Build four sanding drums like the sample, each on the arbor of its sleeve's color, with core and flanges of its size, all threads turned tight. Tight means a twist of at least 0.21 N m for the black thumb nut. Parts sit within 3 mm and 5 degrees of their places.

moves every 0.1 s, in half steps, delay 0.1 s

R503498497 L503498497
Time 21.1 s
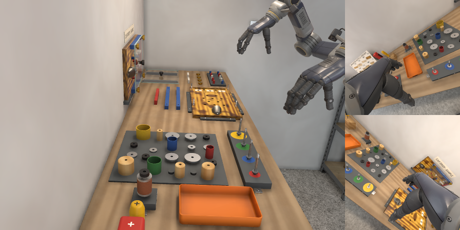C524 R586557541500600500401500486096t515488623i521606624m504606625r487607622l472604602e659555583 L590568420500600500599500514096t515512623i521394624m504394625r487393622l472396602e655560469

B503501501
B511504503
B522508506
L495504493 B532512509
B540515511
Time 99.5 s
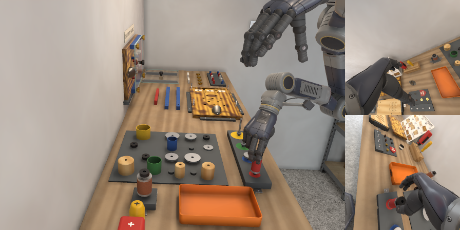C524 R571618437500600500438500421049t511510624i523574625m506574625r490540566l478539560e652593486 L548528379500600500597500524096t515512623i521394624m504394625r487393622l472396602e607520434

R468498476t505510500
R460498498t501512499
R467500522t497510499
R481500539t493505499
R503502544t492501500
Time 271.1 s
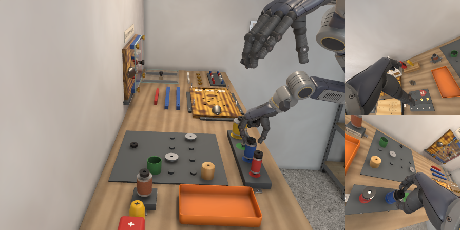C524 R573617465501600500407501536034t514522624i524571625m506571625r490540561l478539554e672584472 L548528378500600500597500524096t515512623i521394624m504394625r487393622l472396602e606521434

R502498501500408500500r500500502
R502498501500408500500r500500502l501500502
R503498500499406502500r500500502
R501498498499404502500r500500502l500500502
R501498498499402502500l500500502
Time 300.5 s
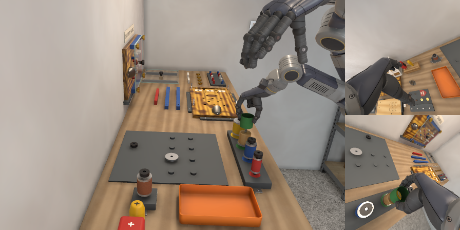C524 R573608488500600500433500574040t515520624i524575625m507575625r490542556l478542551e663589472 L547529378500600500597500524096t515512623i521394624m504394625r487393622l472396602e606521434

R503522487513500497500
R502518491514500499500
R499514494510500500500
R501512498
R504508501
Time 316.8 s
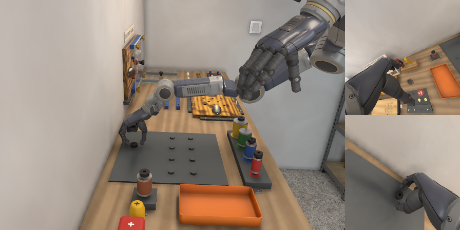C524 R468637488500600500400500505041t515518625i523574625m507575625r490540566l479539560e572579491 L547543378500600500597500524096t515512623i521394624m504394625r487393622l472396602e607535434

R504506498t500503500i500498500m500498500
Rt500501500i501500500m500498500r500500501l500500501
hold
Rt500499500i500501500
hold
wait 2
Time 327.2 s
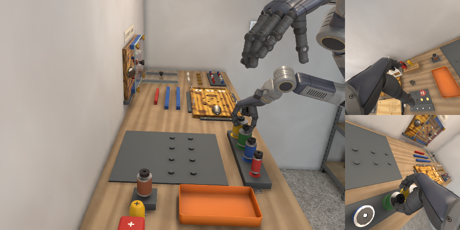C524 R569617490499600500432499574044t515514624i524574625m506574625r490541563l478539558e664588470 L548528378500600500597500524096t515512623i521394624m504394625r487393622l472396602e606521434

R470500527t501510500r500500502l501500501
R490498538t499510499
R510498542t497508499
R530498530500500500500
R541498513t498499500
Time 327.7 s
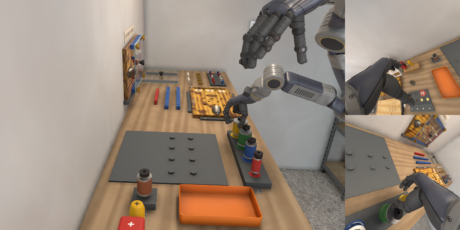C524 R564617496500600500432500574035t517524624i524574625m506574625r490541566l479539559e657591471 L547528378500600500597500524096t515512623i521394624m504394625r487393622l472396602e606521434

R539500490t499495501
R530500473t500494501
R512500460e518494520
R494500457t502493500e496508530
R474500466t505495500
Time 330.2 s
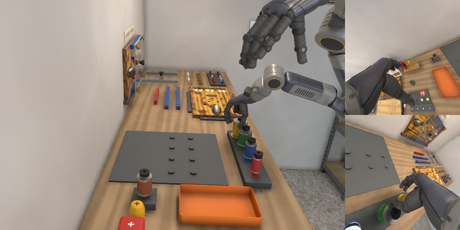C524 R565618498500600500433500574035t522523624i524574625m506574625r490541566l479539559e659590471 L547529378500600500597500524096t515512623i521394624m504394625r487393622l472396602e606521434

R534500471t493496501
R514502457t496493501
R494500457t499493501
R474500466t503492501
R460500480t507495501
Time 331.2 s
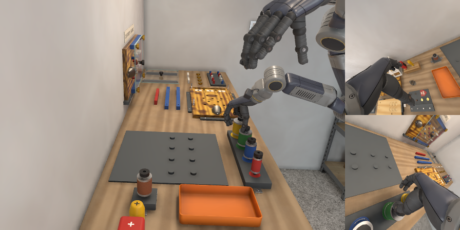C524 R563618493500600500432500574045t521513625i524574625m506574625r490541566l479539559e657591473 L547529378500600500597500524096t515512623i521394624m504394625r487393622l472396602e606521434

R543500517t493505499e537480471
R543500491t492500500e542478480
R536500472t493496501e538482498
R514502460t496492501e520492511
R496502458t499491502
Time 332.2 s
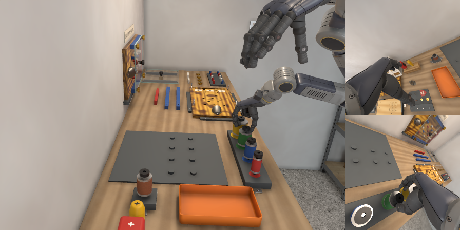C524 R571618491500600500432500574044t511515624i524574625m506574625r490541566l479539559e666587470 L547528378500600500597500524096t515512623i521394624m504394625r487393622l472396602e606521434

R497498497t505504500
R479500494t503505500
R464500496
R463498514t501506499
R474500528t499507499
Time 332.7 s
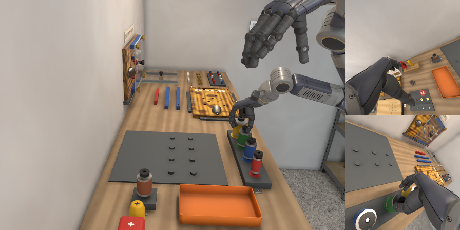C524 R567618490500600500432500574044t518515625i524574625m506574625r490541566l479539559e660590472 L548528378500600500597500524096t515512623i521394624m504394625r487393622l472396602e606521434

R495500537t498505499
R515498535t497503499
R534498525t496501500
R542498509t496499500
R540500486t497497501
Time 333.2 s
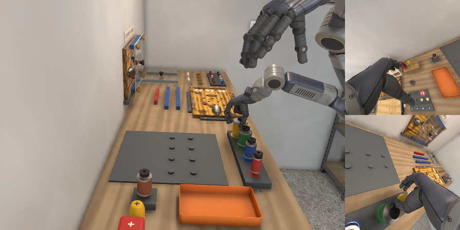C524 R566618498500600500433500574035t517524623i524574625m506574625r490541566l479539559e659590470 L547528378500600500597500524096t515512623i521394624m504394625r487393622l472396602e606521434

R528500469t498494501
R509500461t499495501
R499500458500496500500t501493501
R503498461500480500500t505494501
R511496470500460500500t508497500
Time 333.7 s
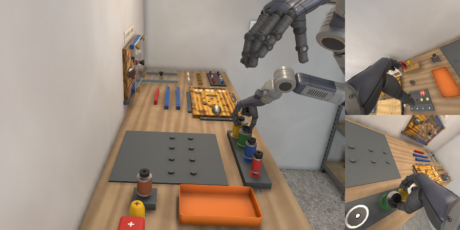C524 R572618492500600500432500573040t508519624i524574625m506574625r490541566l479539559e666587469 L548528379500600500597500524096t515512623i521394624m504394625r487393622l472396602e606521434

R511498486498434499500t504500500
R508500496498416499500t501502500
R503498503499410502500
R500498503499408502500
R500498500499404502500
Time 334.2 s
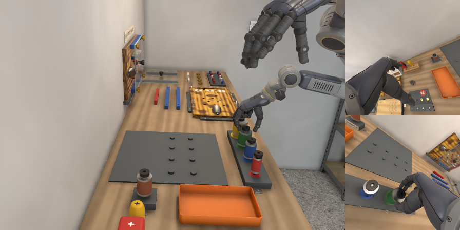C524 R573618488501600500402501519041t516518625i524574625m506574625r490541566l479539559e674583473 L548528378500600500597500524096t515512623i521394624m504394625r487393622l472396602e606521434

R500498500500402503500
R501496498500402503500
R501496498500402500500
R501498498500402500500
R501498498498408499500
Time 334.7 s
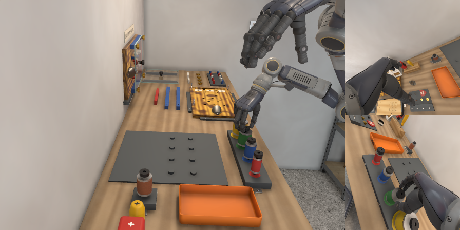C524 R573618489500600500425500434040t515519625i524574625m506574625r490541566l479539559e656592480 L547528378500600500597500524096t515512623i521394624m504394625r487393622l472396602e606521434

R501498498498444499500
R501498498500480500500
hold
hold
hold
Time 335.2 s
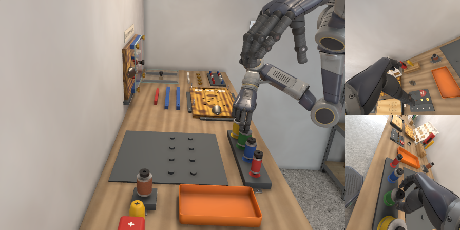C524 R572618488500600499461499408040t515519625i524574625m506574625r490541566l479539559e639596478 L547528378500600500597500524096t515512623i521394624m504394625r487393622l472396602e606521434

R503500500
Rt500509500i500493501m500492501
Rt500512500i500489501m500489501
Rt500512500i500488500m500488500
Rt500503499i500497499m500498499
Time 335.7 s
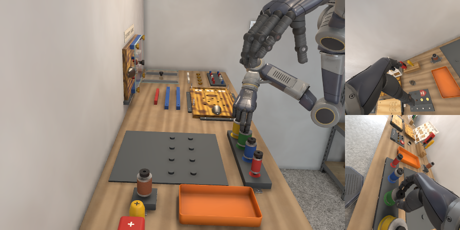C524 R573618488500600499460499408027t515525625i524568626m506568626r490541566l479539559e639596478 L547528378500600500597500524096t515512623i521394624m504394625r487393622l472396602e606521434

Rt501512496i499494498m500495497r500500498l500500499
Rt502522492i498490496m500490495r500500497l500500497
Rt503526491i498487496m500487495l501500497
Rr500500497
Rt502525491i498486496r500500497l501501498
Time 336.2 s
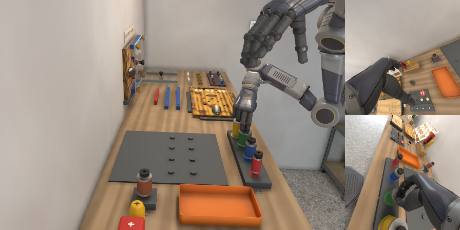C524 R573618489500600499460499408020t515530624i524565625m506565625r490541563l479539557e639596478 L547528378500600500597500524096t515512623i521394624m504394625r487393622l472396602e606521434

Rl500500498
Ri498487496r500500497l500500498
Rl500500498
hold
Rt503525491r500501498l500501498
R503498497500524500500
R504500498501564498500
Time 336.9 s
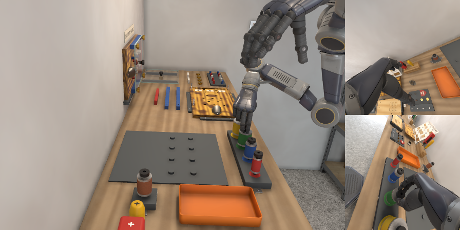C524 R573618489500600499460499408020t515530624i524565625m506564625r490541558l479540553e639596478 L547528378500600500597500524096t515512623i521394624m504394625r487393622l472396602e606521434

R504500498500592500500r500501498l500501499e619472507
R504498498502600501500
R504498498502602501500
R504500498500600500500
R503500497500598500500
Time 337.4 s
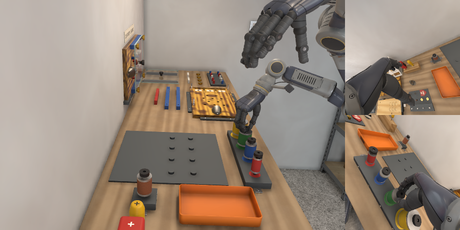C524 R573618488501600500407501463020t515530624i524564625m506565625r490542556l478541551e666588479 L548528378500600500597500524096t515512623i521394624m504394625r487393622l472396602e606521434

R503500497502594501500e532476461
R501500498502594501500
R501500498500596500500
R501500498500596500500
R501498498503598500500
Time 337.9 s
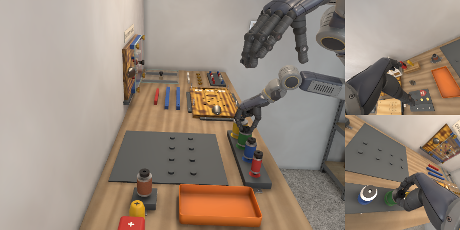C524 R573618488500600499413501550020t515530624i524564625m506565625r490542556l478541551e673583470 L548528378500600500597500524096t515512623i521394624m504394625r487393622l472396602e606521434

R500498500503592500500t505525490m499487494r499501500
R502498501502556501500
R502496501500520500500
R502496501501504498500
Rt504522493i498490497m500489496
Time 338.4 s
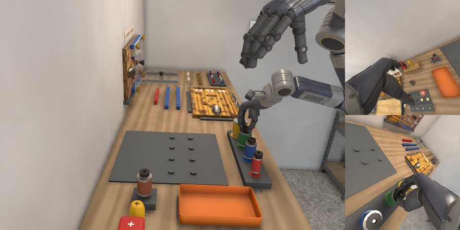C524 R573618488499600500458500591019t515529624i524564625m506564625r490543556l478541551e660590471 L547528378500600500597500524096t515512623i521394624m504394625r487393622l472396602e606521434

Rt505525491i498489496m500488495
Rt503519494i499492497m500491496
Rt501506499i500497499m500497499
R503496500t500499500i500501500m500501500
R503494500t500498500i500502500m500502500
R501496498500490500500t500498499i500504500m500504500
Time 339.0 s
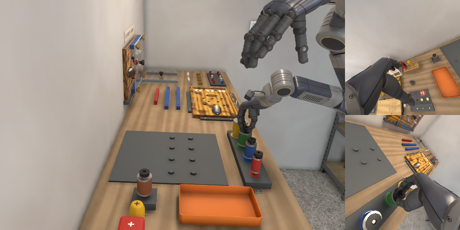C524 R573618488500600500459499591022t515527624i524564625m506565625r490543556l478541551e659590471 L548528378500600500597500524096t515512623i521394624m504394625r487393622l472396602e606521434

R501498498498452499500t500497500i500505500m500504500
R504500498498416499500t500495500i500505500m500505500r500498504l501499504
R507500501500404500500t500497500r500499504l500499503
R507500501499404502500t500498500r500500505l501497504
R503498503500404503500r500499504l501499504
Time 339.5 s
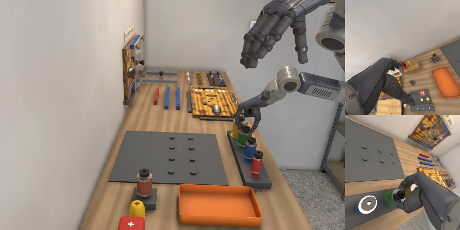C524 R573618488501600500419501559033t515522624i524571625m506571625r490541559l478541554e671584470 L548528378500600500597500524096t515512623i521394624m504394625r487393622l472396602e606521434

R500498503500406503500r500499505l501499504
R500498500500404500500r500498503
R501498498500400500500r500500502l500500502
R501498498499398502500r500500501
R500496500499398502500r500500501
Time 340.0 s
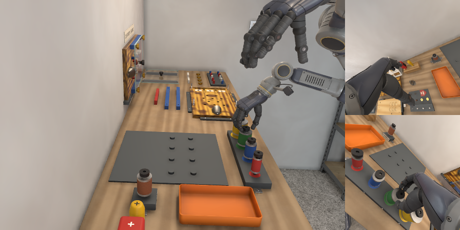C524 R573618488501600500404501472034t515522624i524571625m506572625r490540565l479539559e668587478 L547528378500600500597500524096t515512623i521394624m504394625r487393622l472396602e606521434

R501496498499398502500
R501498498500400500500
R501498498500432500500
R504498498498474499500
hold
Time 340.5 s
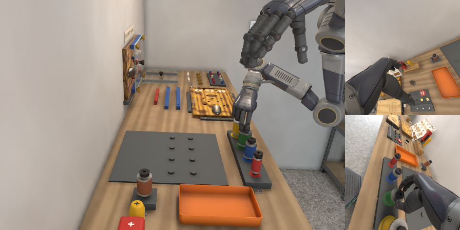C524 R572617488499600499458499409034t515522624i524571625m506572625r490540566l478539560e640596478 L547528378500600500597500524096t515512623i521394624m504394625r487393622l472396602e606521434

hold
hold
hold
R498500499
R498500499
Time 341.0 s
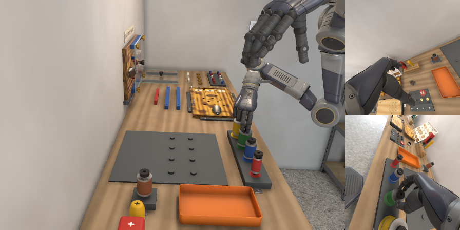C524 R573617488500600499460499408034t515522624i524571625m506572625r490540566l478539560e639596478 L548528378500600500597500524096t515512623i521394624m504394625r487393622l472396602e607521434

hold
hold
R503502500t500502500i499498500m500498500
Rt500511500i499490500m500489500
Rt500511500i500489500m500488500
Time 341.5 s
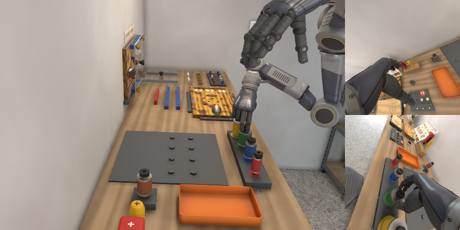C524 R572618489500600499460499408034t515522624i524571625m506571625r490540566l478539560e638596478 L548528378500600500597500524096t515512623i521394624m504394625r487393622l472396602e606521434

Rt500505500i500495500m500496500
Rt501505498i499499499m500500498r500500499l500500499
R503500500502506501500t502516494i498495497m500495496r500500497l501500497
R503502500502542501500t503525491i498489496m499490495
R504500498500580500500t502523492r500500497l501501497e607480508
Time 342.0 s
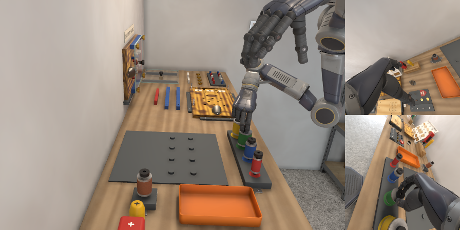C524 R572618489500600500458500409022t515529624i524566625m506565625r490540565l478539558e639596478 L547528378500600500597500524096t515512623i521394624m504394625r487393622l472396602e606521434

R504498498500598500500t502524492i498486496m499488496r500500497l501501497
R503498497500602500500m500488496
R503500497502600501500r500500497l500500498
R501500498502598501500r500501497l500500498
R501500498502596501500
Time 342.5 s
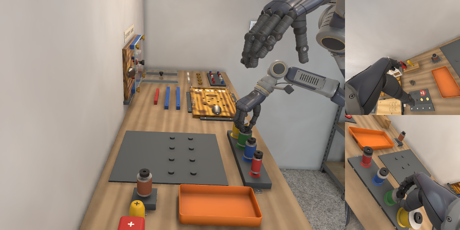C524 R573618488501600500404501472019t513530624i524565625m505564625r490540560l479540554e668587479 L548528378500600500597500524096t515512623i521394624m504394625r487393622l472396602e606521434

R501500498502594501500t505524491r500501498l500501498
R500500497499594502500
R500500497500596500500
R500498500500600500500t508524491r500501499l500501499
R500498500502602501500
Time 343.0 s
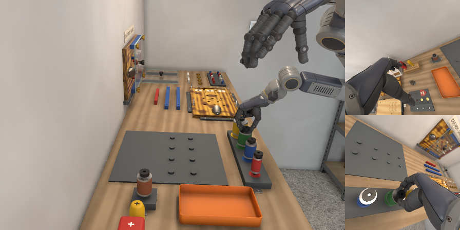C524 R573618488500600499418501557019t510530623i524564625m506564625r490541557l478541552e671584471 L548528378500600500597500524096t515512623i521394624m504394625r487393622l472396602e606521434

R502498501503576500500t511524491i498489496r500501499
R502496501501536498500
hold
R503498503t513524492m500488495r499501499
hold
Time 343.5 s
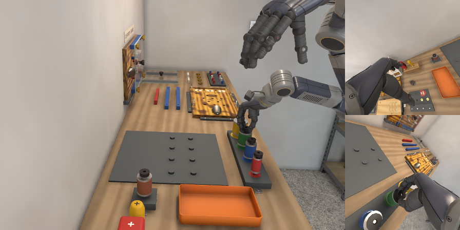C524 R572618488500600500458499591018t509530623i525563624m506565625r490542556l478542551e659590472 L547528378500600500597500524096t515512623i521394624m504394625r487393622l472396602e606521434

Rt513523492
Rt506511497i498495499m500494498
R502496501t499500500i500499500m499500500r501500500
Rt499499500i500502500m500502500
R501496498t500498500i500503500m500503500
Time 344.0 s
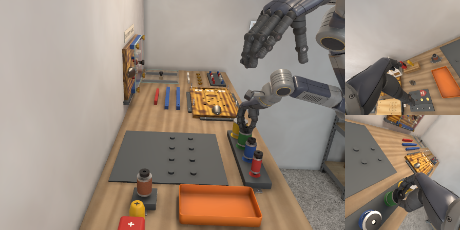C524 R573618488500600500458500591021t509528624i525564625m506565625r490543556l478542551e659590473 L547528378500600500597500524096t515512623i521394624m504394625r487393622l472396602e606521434

R503496497500474500500t501498500i500504500m500505500
R504498498498430499500t503495500i500505500m500505500r500498502l500499502
R506502499498406499500t504495500r499499503l500499503
R504500501499402502500t504497500i499503500m500502500r499498507l501497504
R504498501500404503500r500499506l501499505
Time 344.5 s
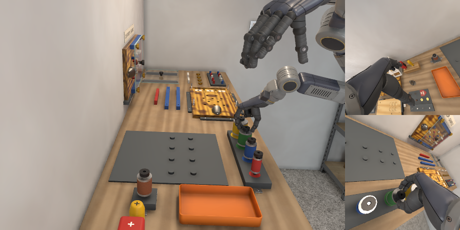C524 R573618488501600499419502558033t512522624i525570625m506571625r490541558l478541553e669585471 L548528378500600500597500524096t515512623i521394624m504394625r487393622l472396602e606521434

R503498503500408503500t502500500r500500504
R500498503500418503500r500501503l500500503
R498496499500450503500r500500502
Rr500500502l500500502
R505500497500498500500
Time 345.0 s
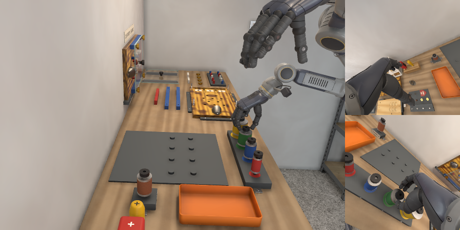C524 R572617488500600500400500496034t515522624i524571625m506571625r490541565l478539558e672584477 L547528378500600500597500524096t515512623i521394624m504394625r487393622l472396602e606521434

Rr500500501
Rt500504500i500496500m500495500
R503502500t500511500i500490500m500488500
Ri500490500
Rt500509500i500496500m500495500
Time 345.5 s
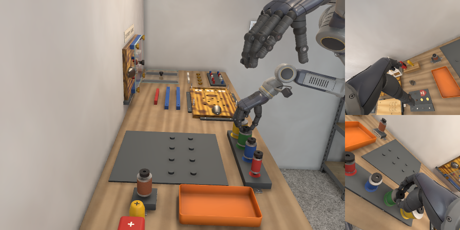C524 R573618488500600500400500496023t515527624i524565625m506565626r490541566l478539559e673584476 L548528378500600500597500524096t515512623i521394624m504394625r487393622l472396602e606521434

Rt501505498i499499499m500497498
Rt502515495i499495498m500492496r500500497l501500498
R503502500500508500500t503524491i498489496m499487494
R501502498500542500500t503525491i498488496r500500497l501500497
R501502498500574500500t502525491i498488496m499486494r500500497
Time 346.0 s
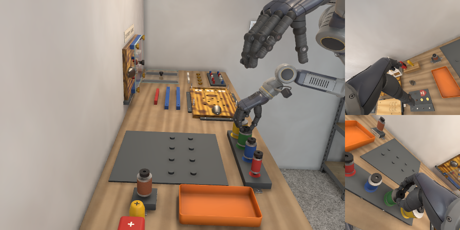C524 R573618488500600500400500502020t515529624i524564625m506564625r490540564l479540558e673584476 L548528378500600500597500524096t515512623i521394624m504394625r487393622l472396602e606521434

R501500498500590500500t504525491r500500497l501500498
R500500500500596500500t508524492r500500497l500500498
R502500501500600500500t511523492m500485494r500500497l500500498
R502498501500604500500t514524492l500500498
R502498501502578501500t515523492r500501497l500501498
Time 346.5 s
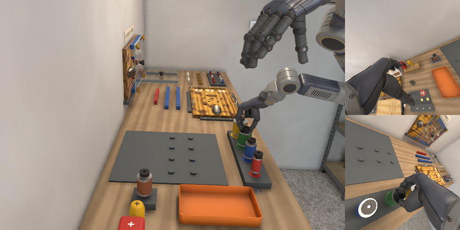C524 R573618488500600499437500577016t506531622i524562624m506564625r490540559l479540554e669585469 L547528378500600500597500524096t515512623i521394624m504394625r487393622l472396602e606521434

R501496498503536500500
Rt518524492l500501498
R500498497
Rt516523492m500488495r499501499
Rt509511498i498495499m500495498r500501500
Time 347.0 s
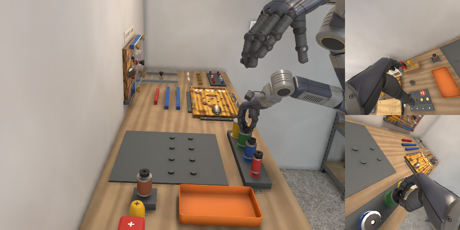C524 R573618488500600501458499591015t507531623i525562624m505561625r490541557l478541551e660590471 L548528378500600500597500524096t515512623i521394624m504394625r487393622l472396602e606521434

R498496496t499500500i500499500m500501500r500500501l500500501
Rt500498500i500501500m500502500r500499501
R500496497t500497500i500502500m500503500
R497478497499500502500t501496500i500504500m500503500
R493454496t504491501i500509500m500509500r500500502l500500502
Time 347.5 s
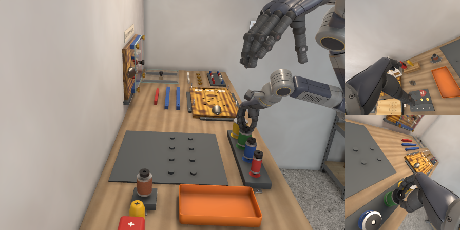C524 R573617488500600501459499591022t505528623i525565625m505566625r490541558l478541552e659590471 L547528378500600500597500524096t515512623i521394624m504394625r487393622l472396602e606521434

R469440493498490499500t508482501i500517501m501518500r500499504
R438440491498474499500t507483501i499516501m501517500l501497503
R416444488500464500500t505489501r500498503l501498503
R408450487500462500500t503496501r500500502l501499503
R412456485500464500500r500500502
